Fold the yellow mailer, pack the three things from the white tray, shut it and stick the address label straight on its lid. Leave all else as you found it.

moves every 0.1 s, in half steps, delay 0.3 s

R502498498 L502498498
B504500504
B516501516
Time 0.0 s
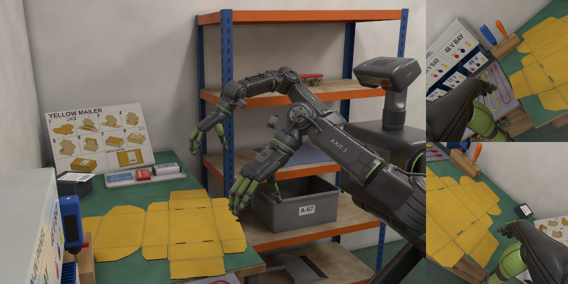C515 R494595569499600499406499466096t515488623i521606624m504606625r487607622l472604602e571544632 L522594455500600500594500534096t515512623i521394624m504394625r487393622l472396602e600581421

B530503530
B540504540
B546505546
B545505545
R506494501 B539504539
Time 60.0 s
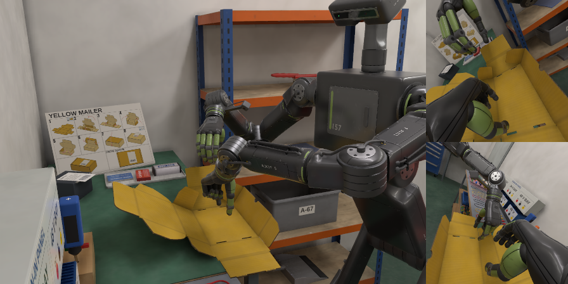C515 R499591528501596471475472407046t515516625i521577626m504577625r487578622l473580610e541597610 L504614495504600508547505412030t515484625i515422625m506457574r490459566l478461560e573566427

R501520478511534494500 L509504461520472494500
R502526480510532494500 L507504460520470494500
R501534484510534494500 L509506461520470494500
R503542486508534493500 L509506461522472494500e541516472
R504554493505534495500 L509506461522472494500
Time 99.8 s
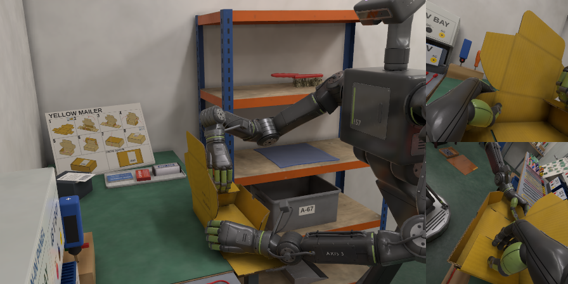C515 R505614534497599513521514403021t515529625i521565625m504564626r487565622l472567610e547588600 L498628488446534577581545536000t518448619i521435625m504442624r488445621l473440609e611608433

hold
R505496503500514500500t500498500i500504500m500503500r500503500l500503500 L502500500500500500500
R509496506500530500500t500496500i500507500m500506500r500505500l500505500
R509496506498536502500i500507500m500507499
R509496506498536502500t500495500i500508501m500508500r500505500l500505500
R511498505500534502500i500507500m500504500
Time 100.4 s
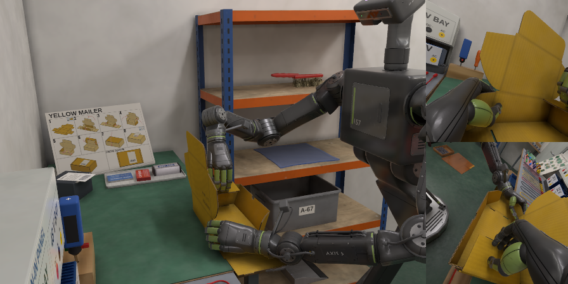C515 R505614534498599514514514402022t515528625i521566625m504566625r487566622l472568610e548589600 L498628488446534577581545536000t518448619i521435625m504442624r488445621l473440609e612608433

R511498505500534500500t500495500i500508500m500503500r500505500l500505500
R509496506498534500500m500501500
R509496506498534502500t500495500i500507500m500503500r500505500l500505499
R509496504500534502500
R509496504500534500500t500494500i500507500m500505500r500505500l500505500
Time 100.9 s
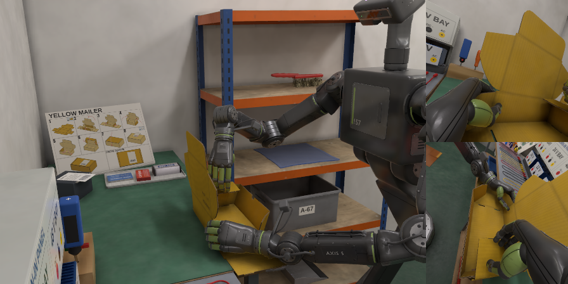C515 R508614536502599512480512403038t515522625i521576625m504574625r487573622l472575610e553592606 L498628488446534577581545536000t518448619i521435625m504442624r488445621l473440609e612608433

R511498505498534502500
R513498507495532503500t500494500i500506500m500505500r500505500l500505500
R513500505493528505500t501495500i499505500m500505500r500505500l501504500
R514502503492524507500t501494500i499506500m500506500r500506500l501505500
R514502503492522507500t500495500i499506500m500505500r500505500l500505500
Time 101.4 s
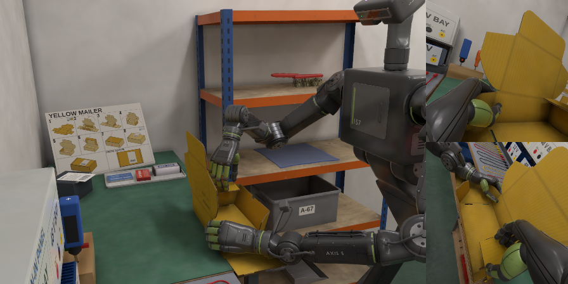C515 R510613537504600509450510414051t514515625i521584625m504579625r487579622l472582609e557595610 L498628488446534577581545536000t518448619i521435625m504442624r488445621l473440609e611608433

R513502505492522507500t500494500i500505500m500506500r500506500l500505499
R516502503492522507500t500495500i501501500m500507500r500505500l500504499
R516502503492522507500t500493500i501502500m500509500r500506500l500505498
R514502503492522507500m501509500r500505500l500504498
R514504503490522510500t500495499i500503500m501508500r500505500l500504498
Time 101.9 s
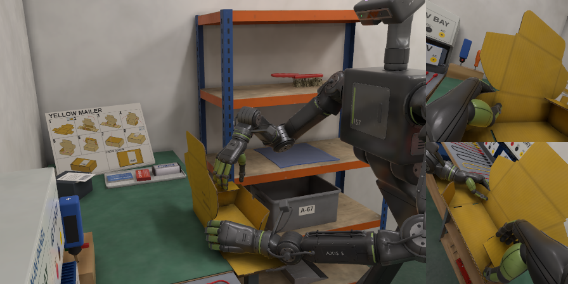C515 R513614538499600501431500428068t515507625i520592625m504587625r487588622l472590609e564599614 L498628488446534577581545536000t518448619i521435625m504442624r488445621l473440609e611608433

R512510503484514517500m500506500l500502500
R510514502481506522500t500497500i500502500m500504500
R508514502478504526500
R506514501480502526500m500500501l500501500
R504508501488500516500m500497500
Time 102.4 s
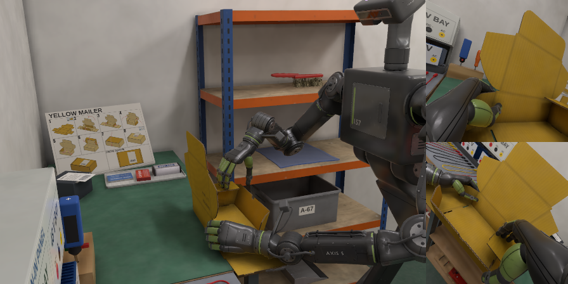C515 R516616539485598487421480443082t515499624i521595625m504599625r487595622l472595607e578605619 L498628488446534577581545536000t518448619i521435625m504442624r488445621l473440609e611608433

R502502500m500496500
Rm500496500
hold
hold
hold
